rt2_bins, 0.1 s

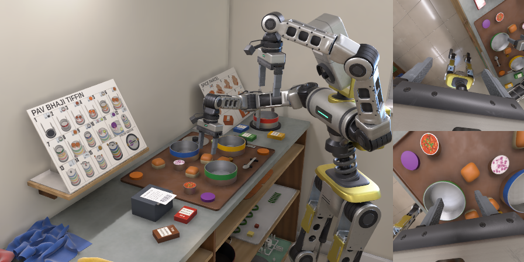R 495 -256 136, 14 7 -99, 46 -89 0, 70. L 389 110 508, 0 0 -100, 0 -100 0, 110. Base. Camera 957 1390 928, -23 -90 -38, -97 25 0

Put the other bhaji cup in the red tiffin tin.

0 141 141 122 128 128 128 93 128 128 128 128 128 128 0 128 128 128
